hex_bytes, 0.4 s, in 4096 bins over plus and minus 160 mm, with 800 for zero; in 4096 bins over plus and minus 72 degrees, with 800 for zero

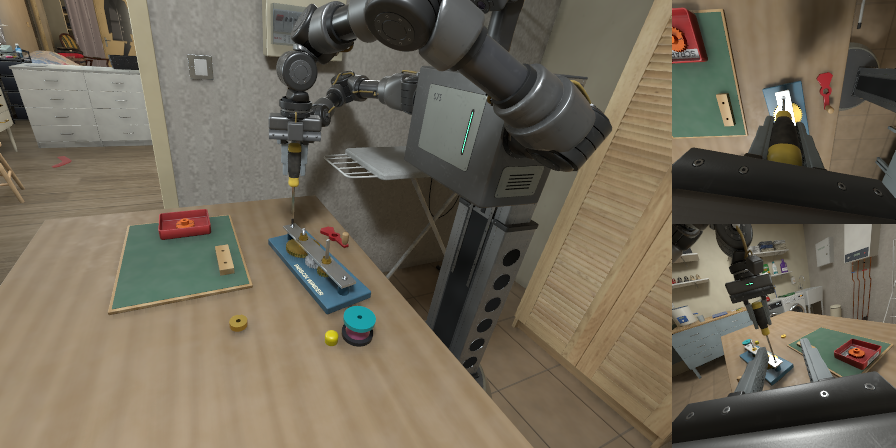R -113 245 946, -14 5 -99, -99 0 14, 45. L -77 257 735, 0 100 0, 99 0 13, 29. Base. Camera 462, 4 47 88, 100 -8 0

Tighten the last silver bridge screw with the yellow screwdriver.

80080080080080080096C8048098707FB7FF5B5FED800800800
